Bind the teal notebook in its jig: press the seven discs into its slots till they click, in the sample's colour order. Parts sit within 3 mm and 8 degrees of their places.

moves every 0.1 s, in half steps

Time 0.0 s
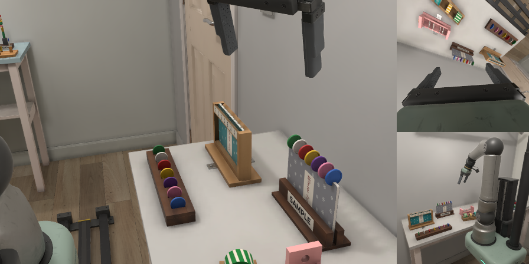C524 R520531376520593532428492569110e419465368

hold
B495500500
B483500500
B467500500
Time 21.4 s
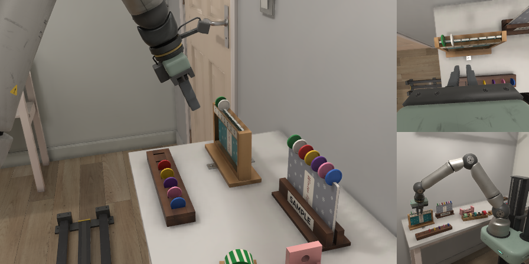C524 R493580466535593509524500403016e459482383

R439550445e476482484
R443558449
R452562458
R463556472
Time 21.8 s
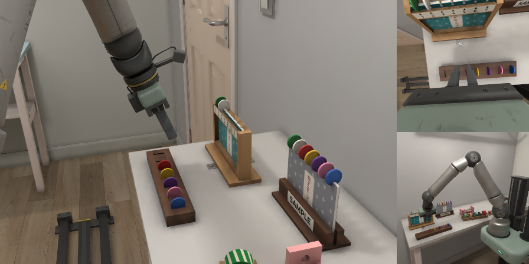C524 R481593455535593509524500403016e454479381

R476546484
R487530493499500501500
R494518497
hold
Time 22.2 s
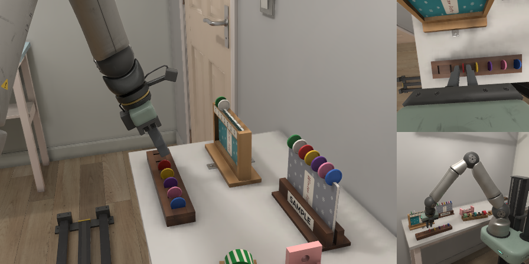C524 R477600453534594508523500403016e453481384

R500502500
hold
hold
hold
R500510500
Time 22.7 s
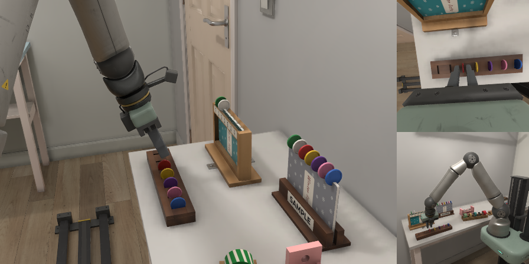C524 R477600453534594508524500403016e453481384

R500520500
R500528500
R501528499
R501524499
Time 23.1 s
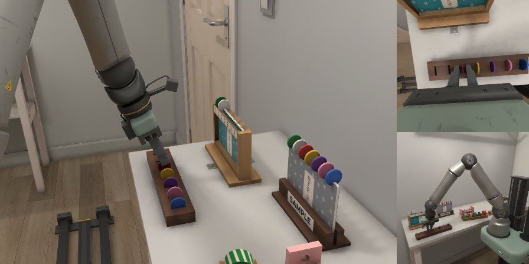C524 R478605453534594508524500403016e454483388

R500516500
R500508500
hold
hold
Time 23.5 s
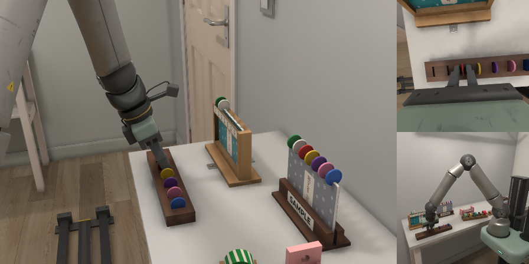C524 R478608453534594508524500403016e454484389

R500500500500500500484
hold
hold
hold
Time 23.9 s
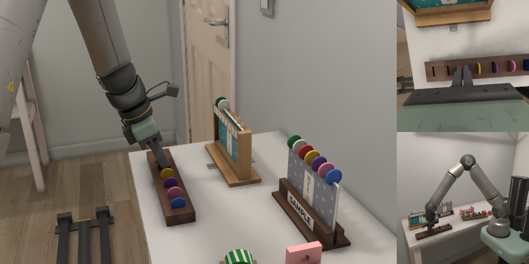C524 R478608453534594508524500403003e454484389

R500496500
R500490500e507496490
R501478499
R504464501
